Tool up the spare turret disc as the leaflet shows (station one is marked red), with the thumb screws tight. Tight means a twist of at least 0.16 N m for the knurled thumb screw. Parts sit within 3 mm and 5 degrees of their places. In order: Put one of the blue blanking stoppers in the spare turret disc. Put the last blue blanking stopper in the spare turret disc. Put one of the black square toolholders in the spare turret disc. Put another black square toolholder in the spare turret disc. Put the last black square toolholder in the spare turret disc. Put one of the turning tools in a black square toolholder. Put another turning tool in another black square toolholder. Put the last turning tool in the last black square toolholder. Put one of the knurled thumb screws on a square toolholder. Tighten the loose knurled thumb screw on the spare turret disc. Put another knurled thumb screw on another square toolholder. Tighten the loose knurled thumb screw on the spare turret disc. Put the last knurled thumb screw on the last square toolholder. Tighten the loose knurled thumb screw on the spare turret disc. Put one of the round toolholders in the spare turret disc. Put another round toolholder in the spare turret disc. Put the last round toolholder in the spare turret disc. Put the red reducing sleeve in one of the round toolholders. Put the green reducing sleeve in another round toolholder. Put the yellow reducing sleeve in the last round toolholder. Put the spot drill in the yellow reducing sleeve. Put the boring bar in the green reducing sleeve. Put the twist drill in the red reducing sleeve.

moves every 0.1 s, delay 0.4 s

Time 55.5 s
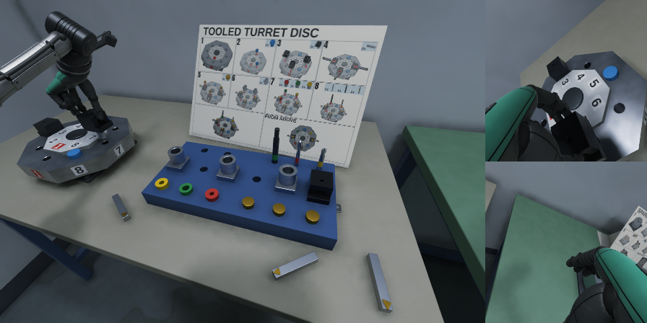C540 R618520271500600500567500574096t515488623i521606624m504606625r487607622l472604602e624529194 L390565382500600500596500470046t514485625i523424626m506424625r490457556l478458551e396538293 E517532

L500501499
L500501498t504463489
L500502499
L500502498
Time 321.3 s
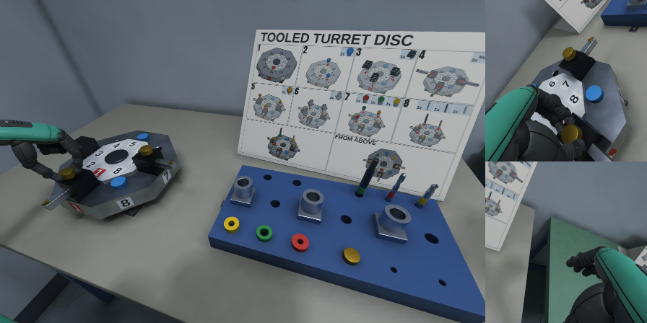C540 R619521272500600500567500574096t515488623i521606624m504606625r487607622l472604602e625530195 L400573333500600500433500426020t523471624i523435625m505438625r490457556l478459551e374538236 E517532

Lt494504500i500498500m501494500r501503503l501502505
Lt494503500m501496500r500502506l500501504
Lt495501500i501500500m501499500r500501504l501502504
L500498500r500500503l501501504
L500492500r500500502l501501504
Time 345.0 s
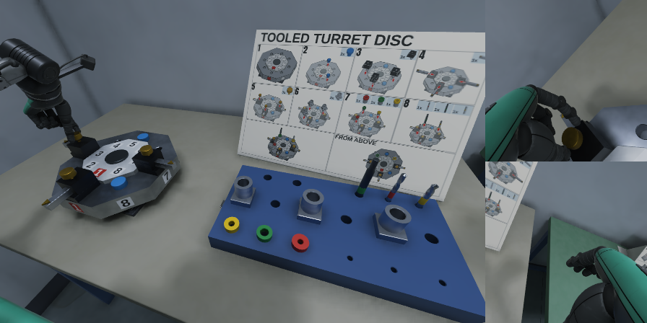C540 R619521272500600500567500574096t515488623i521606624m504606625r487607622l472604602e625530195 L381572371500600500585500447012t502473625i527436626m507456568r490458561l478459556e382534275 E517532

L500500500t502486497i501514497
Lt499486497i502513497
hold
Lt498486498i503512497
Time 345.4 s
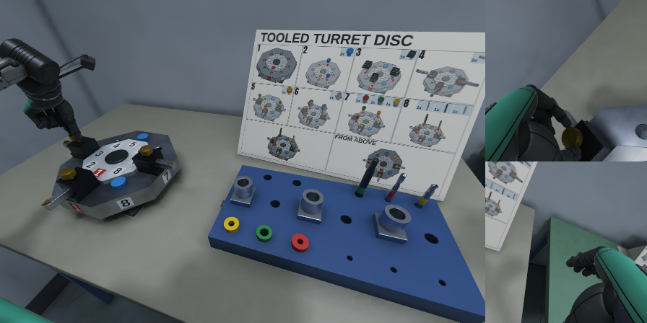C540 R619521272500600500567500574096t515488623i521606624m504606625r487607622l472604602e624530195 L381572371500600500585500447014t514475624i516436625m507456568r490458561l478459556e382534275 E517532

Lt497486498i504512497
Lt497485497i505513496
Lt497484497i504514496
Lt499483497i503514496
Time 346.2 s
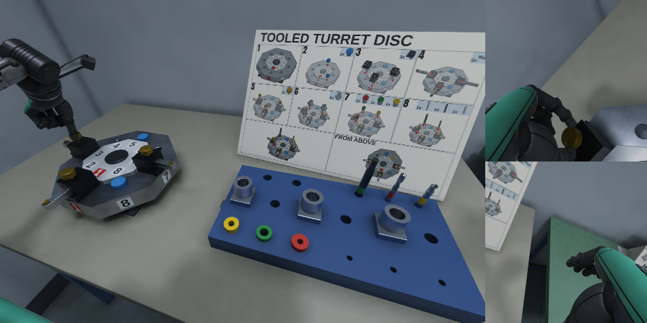C540 R619521272500600500567500574096t515488623i521606624m504606625r487607622l472604602e624530195 L381572371500600500585500447009t505471624i525440625m507456568r490458561l478459556e382534275 E517532

Lt496501500i504497500
Lt500503500i500495500
Lt507506500i493493500
Lt513508500i487493500
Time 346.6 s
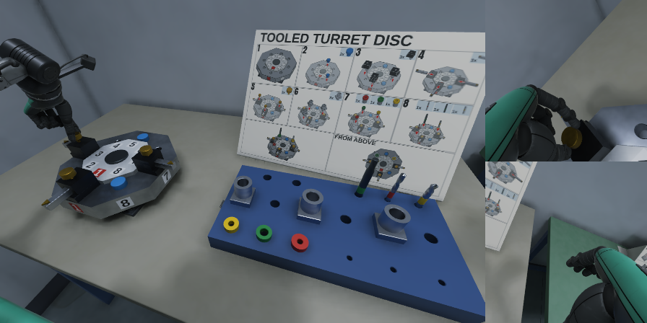C540 R619521272500600500567500574096t515488623i521606624m504606625r487607622l472604602e624530195 L381572371500600500585500447006t500469625i529442625m507456568r490458561l478459556e382534275 E517532

Lt515506500i487495500
Lt510501499i491500500
Lt506493499i497507499
Lt502487498i500513498
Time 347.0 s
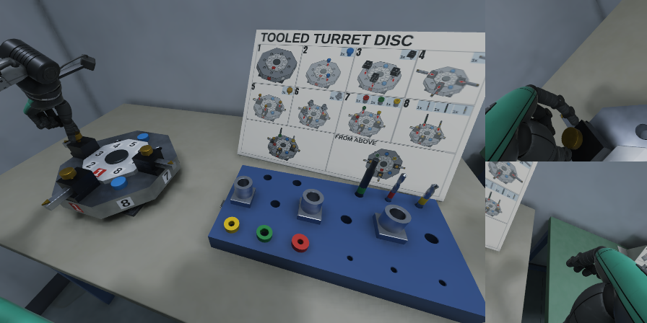C540 R619521272500600500567500574096t515488623i521606624m504606625r487607622l472604602e625530195 L381572371500600500585500447014t505474625i524434625m507456568r490458561l478459556e382534275 E517532

Lt499486497i502514497
hold
Lt498487497
Lt497486497i503512496
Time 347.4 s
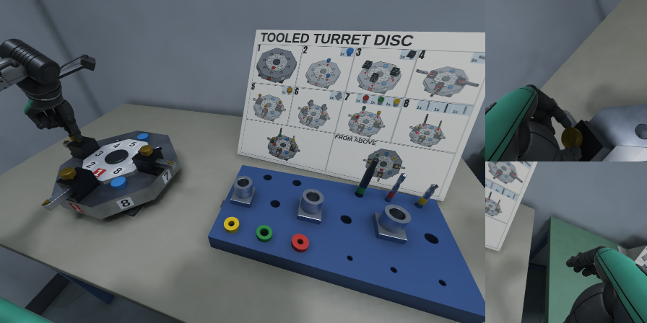C540 R619521272500600500567500574096t515488623i521606624m504606625r487607622l472604602e624530195 L381572371500600500585500447014t514475625i516436625m507456568r490458561l478459556e382534275 E517532

Lt497485497i504513496
Lt497484497i505513496
Lt498483498i504514497
Lt499483498
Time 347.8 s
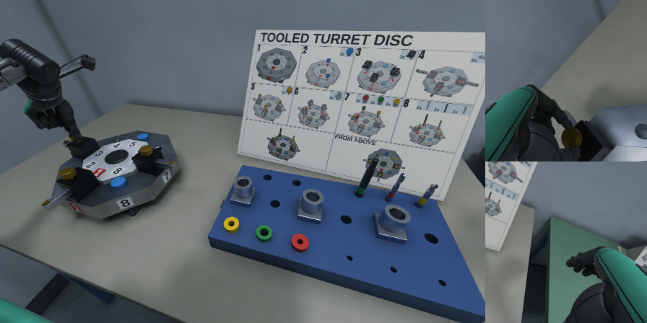C540 R619521272500600500567500574096t515488623i521606624m504606625r487607622l472604602e624530195 L381572371500600500585500447013t512474625i517437626m507456568r490458561l478459556e382534275 E517532

Lt501483498i500514496
Lt496495500i503503500
Lt496498500i504500500
Lt496500500i505498500
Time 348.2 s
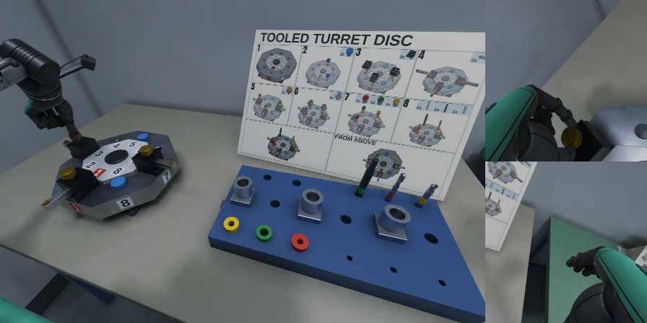C540 R619521272500600500567500574096t515488623i521606624m504606625r487607622l472604602e624530195 L381572371500600500585500447008t504471625i525440626m507456568r490458561l478459556e382534275 E517532

Lt498501499i502496499
Lt504505499i496493499
Lt511508500i489492500
Lt515508500i486493500
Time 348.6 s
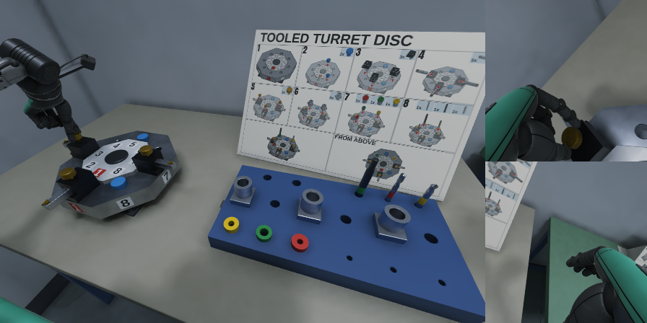C540 R619521272500600500567500574096t515488623i521606624m504606625r487607622l472604602e624530195 L381572371500600500585500447006t499470625i530441626m507456568r490458561l478459556e382534275 E517532

Lt512503500i489498500
Lt507495499i494505499
L500500500t503488498i499512498
Lt502485497i501514497
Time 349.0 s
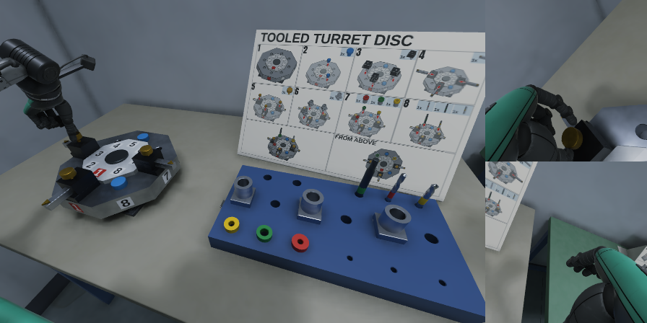C540 R619521272500600500567500574096t515488623i521606624m504606625r487607622l472604602e624530195 L381572371500600500585500447017t508476625i521433625m507456568r490458561l478459556e382534275 E517532

Lt499487497i502512497
Lt498487497i503512497
Lt498486497i504512497
Lt497485497i504512497
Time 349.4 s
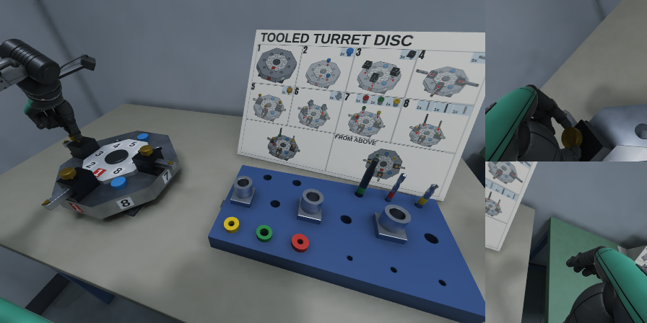C540 R619521272500600500567500574096t515488623i521606624m504606625r487607622l472604602e624530195 L381572371500600500585500447013t514474625i515437625m507456568r490458561l478459556e382534275 E517532

Lt497484497i504513496
Lt498484497i504513496
Lt499483498i503514497
Lt501483498i501514497
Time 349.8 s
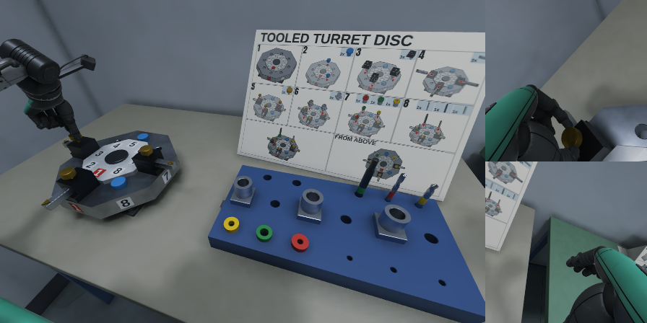C540 R619521272500600500567500574096t515488623i521606624m504606625r487607622l472604602e624530195 L381572371500600500585500447012t511474625i519438625m507456568r490458561l478459556e382534275 E517532

Lt502484498
Lt497497500i503500500
Lt496500500i504497500
Lt497501500
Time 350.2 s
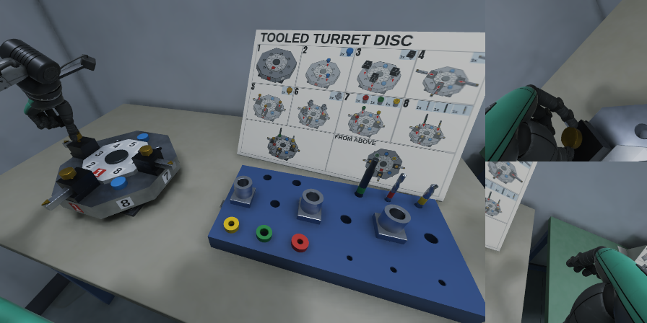C540 R619521272500600500567500574096t515488623i521606624m504606625r487607622l472604602e624530195 L381572371500600500585500447006t503470625i527442626m507456568r490458561l478459556e382534275 E517532

Lt501504500i499494500
Lt508507500i492492500
Lt514508500i486492500
Lt514506500i487495500
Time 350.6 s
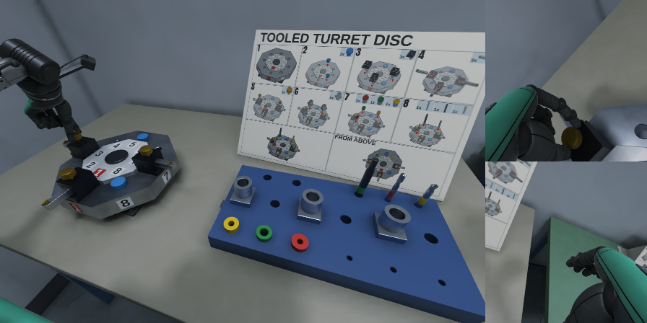C540 R619521272500600500567500574096t515488623i521606624m504606625r487607622l472604602e624530195 L381572371500600500585500447007t498469625i531441626m507456568r490458561l478459556e382534275 E517532

Lt509499499i492502499
Lt505491498i498510498
Lt502485497i501514497
Lt499486497i502513497
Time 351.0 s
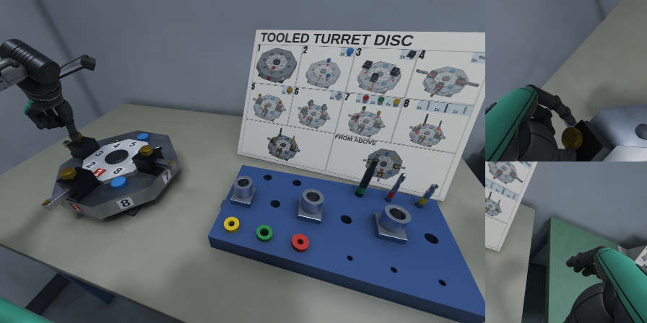C540 R619521272500600500567500574096t515488623i521606624m504606625r487607622l472604602e624530195 L381572371500600500585500447018t511477625i518432626m507456568r490458561l478459556e382534275 E517532

hold
Lt498487497i503512497
Lt497486498i503512497
Lt497485497i504513496
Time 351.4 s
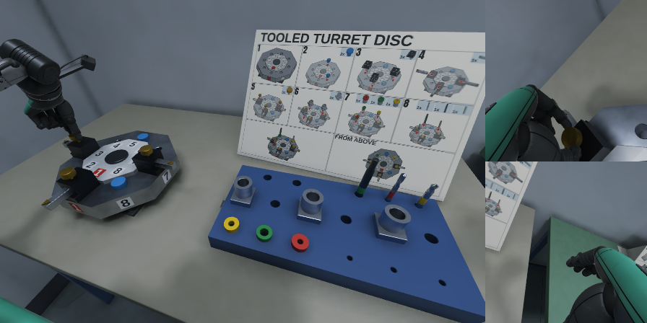C540 R619521272500600500567500574096t515488623i521606624m504606625r487607622l472604602e624530195 L381572371500600500585500447013t514474624i516437625m507456568r490458561l478459556e382534275 E517532

Lt497484497i504513496
Lt498483497i503514496
Lt499483498i501514497
Lt501483498
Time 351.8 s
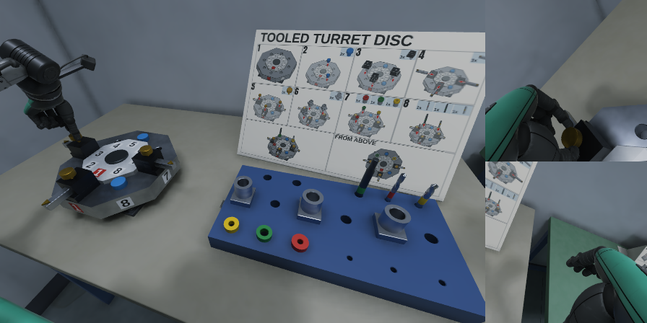C540 R619521272500600500567500574096t515488623i521606624m504606625r487607622l472604602e624530195 L381572371500600500585500447012t510474625i520438626m507456568r490458561l478459556e382534275 E517532

Lt497495500i503502500
Lt496498500i505499500
Lt495500500i505498500
Lt499502500i502496500
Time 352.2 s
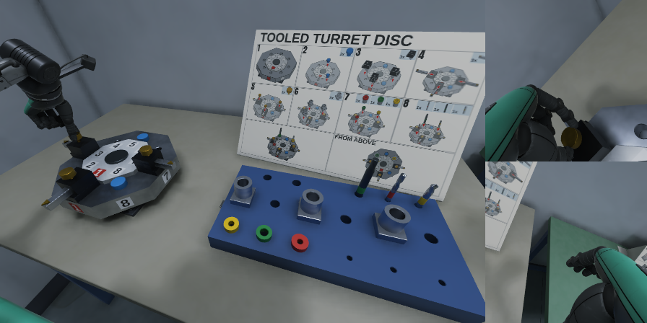C540 R619521272500600500567500574096t515488623i521606624m504606625r487607622l472604602e624530195 L381572371500600500585500447006t502470625i526442626m507456568r490458561l478459556e382534275 E517532

Lt506506500i495493500
Lt513508500i488492500
Lt515507499i486494499
Lt511502499i490499499
